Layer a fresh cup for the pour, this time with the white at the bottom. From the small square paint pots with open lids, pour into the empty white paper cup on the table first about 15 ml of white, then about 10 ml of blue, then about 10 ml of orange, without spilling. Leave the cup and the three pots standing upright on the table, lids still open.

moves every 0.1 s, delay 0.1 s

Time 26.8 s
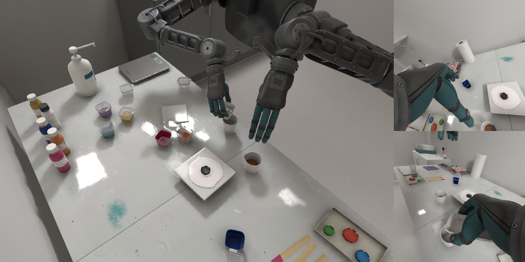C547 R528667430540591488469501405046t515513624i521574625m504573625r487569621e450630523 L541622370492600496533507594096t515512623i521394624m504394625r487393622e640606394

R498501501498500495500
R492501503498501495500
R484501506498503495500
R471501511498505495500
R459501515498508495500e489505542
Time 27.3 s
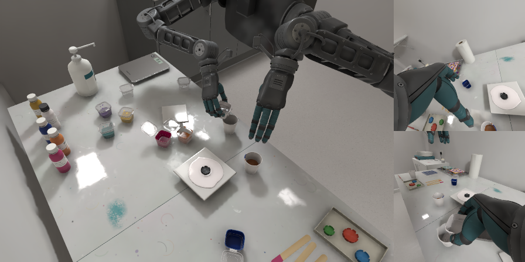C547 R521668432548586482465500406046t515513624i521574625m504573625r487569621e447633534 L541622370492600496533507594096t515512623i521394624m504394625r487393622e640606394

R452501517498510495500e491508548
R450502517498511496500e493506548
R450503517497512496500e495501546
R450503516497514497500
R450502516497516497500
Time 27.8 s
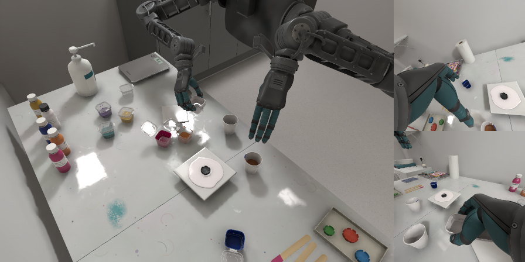C547 R494669441549581468445499416046t515513624i521574625m504573625r487569621e443635559 L541622370491600496533507594096t515512623i521394624m504394625r487393622e640606394

R450502515497516497500
R450503515498516497500
R450504515498516497500
R453509514497515497500
R458515512498514498500
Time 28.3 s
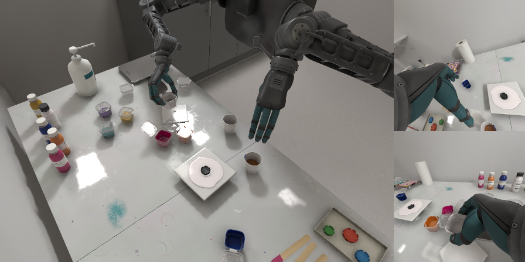C547 R467671448541576450423500436046t515513624i521574625m504573625r487569621e445634577 L541622370491600496533507594096t515512623i521394624m504394625r487393622e640606394

R467525509499511499500
R476532507499508500500
R487531504500505500500
R494525502
R498517500500501500500
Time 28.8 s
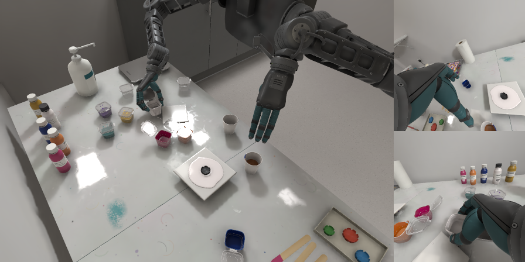C547 R455685451535575445415500447046t515513624i521574625m504573625r487569621e448639581 L541622370492600496533507594096t515512623i521394624m504394625r487393622e640606394

R499510500
R500504500
hold
hold
hold
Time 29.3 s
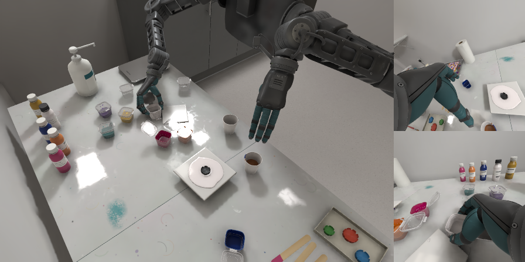C547 R455688451535575444415500447046t515513624i521574625m504573625r487569621e449640580 L541622370492600496533507594096t515512623i521394624m504394625r487393622e640606394

hold
hold
Ri499497500m500496499r501499500
Rt500504500i500498500m500498500r500499500
Rt500499500i501500500m500501500r499500500
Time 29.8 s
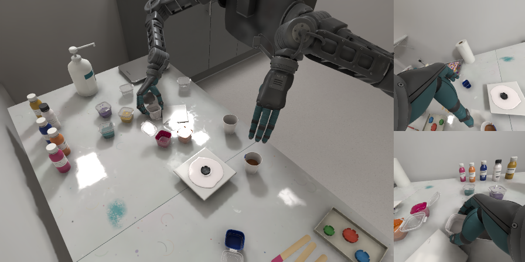C547 R455688451535575444415500447046t515513624i521575626m504573625r488569622e449640580 L541622370492600496533507594096t515512623i521394624m504394625r487393622e640606394

Rt500498500i500502500m500503500r500503500
Rt500496500i500505500m500505500r500505500
Rt500490500i500513500m500513500r501514500
Rt500493500i500511500m500511500r500514500
Rt500498500i500506500r500512500
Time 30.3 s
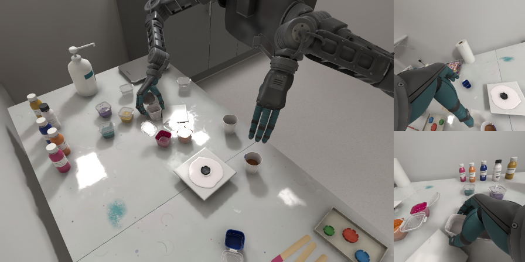C547 R455688451535575444415500447066t515504625i521586626m504585625r488582622e449640580 L541622370492600496533507594096t515512623i521394624m504394625r487393622e640606394

hold
Rt500502500
hold
hold
hold
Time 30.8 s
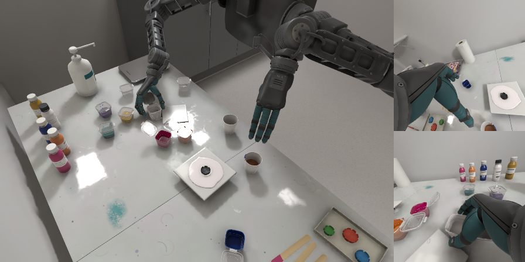C547 R455688451535575444415500447066t515506625i521587626m504587625r487587622e449640580 L541622370492600496533507594096t515512623i521394624m504394625r487393622e640606394

R499496503
R496491507
R492483514
R488475519
R487468522
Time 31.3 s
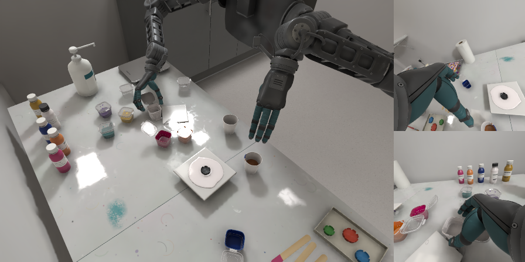C547 R452681456535575444415500447066t515506625i521587626m504587625r487587622e448634586 L541622370492600496533507594096t515512623i521394624m504394625r487393622e640606394

R487464522
R490466517
R494472510e499479511
R498481504
R499492501
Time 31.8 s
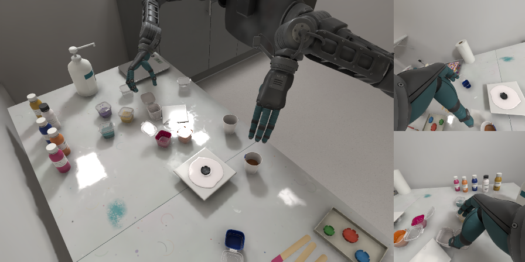C547 R447665464535576444415500447066t515506625i521587626m504587625r487587622e447623595 L541622370492600496533507594096t515512623i521394624m504394625r487393622e640606394

hold
hold
hold
B500500494
B500500479
